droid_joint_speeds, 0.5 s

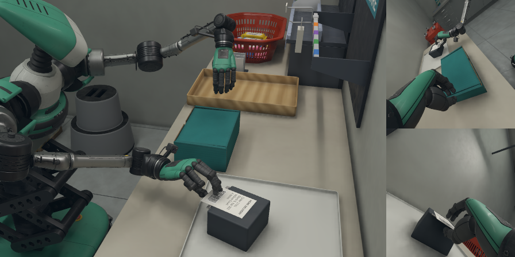R joints 128 52 -121 101 -7 -70 113, 764 -295 866, 79 -30 -54, 51 -18 84, 22, tips 15 28 124, 23 65 125, 6 65 125, -10 40 66, -21 39 60. L joints 111 23 -42 47 87 -103 -54, 686 177 931, 0 0 -100, -17 99 0, 6, tips 15 -36 125, 21 -57 126, 4 -58 125, -12 -58 122, -27 -60 109. Torso joints 70. Base. Camera 916 -1106 1521, -21 84 -50, 97 24 0

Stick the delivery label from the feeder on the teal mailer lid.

[0.00, 0.00, 0.00, 0.00, 0.00, 0.00, 0.00, 0.92, 0.000, 0.013, 0.000, 0.000, -0.019, 0.000, 0.000, -0.018, 0.000, 0.000, 0.000, 0.000, 0.000, 0.000, 0.000, 0.00, 0.00, 0.00, 0.00, 0.00, 0.00, 0.00, 0.94, 0.000, 0.000, 0.000, 0.000, 0.000, 0.000, 0.000, 0.000, 0.000, 0.000, 0.000, 0.000, 0.000, 0.000, 0.000, 0.000, 0.000, 0.000, 0.000]
